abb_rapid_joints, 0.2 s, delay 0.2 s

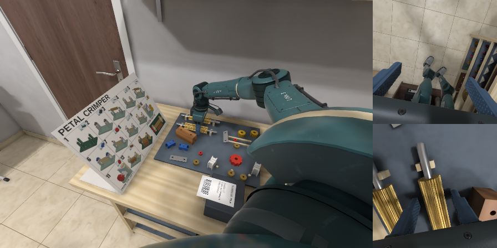R joints 75 56 -104 55 -81 64 147, 498 -509 32, 0 0 -100, -50 86 0, 54. L joints 102 76 -87 121 -80 101 -105, 360 329 298, 0 0 -100, 49 -87 0, 110. Torso joints 500. Base. Head -42 41. Camera 92 -56 586, 56 -51 -66, -67 -74 0
T_ROB_R: MoveAbsJ [75.0,56.4,-104.0,54.9,-81.4,63.6,147.3], vmax, fine, tool0;
T_ROB_R: g_MoveTo 53.7;
T_ROB_L: MoveAbsJ [102.0,76.4,-86.9,121.1,-79.9,101.0,-105.1], vmax, fine, tool0;
T_ROB_L: g_MoveTo 110.0;
Set_torso [499.7];
Set_base [0.0,0.0,0.0];
Set_head [-42.0,41.0];

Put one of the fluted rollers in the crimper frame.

T_ROB_R: MoveAbsJ [75.0,56.4,-104.0,54.8,-81.4,63.6,147.8], vmax, fine, tool0;
T_ROB_R: g_MoveTo 0.0;
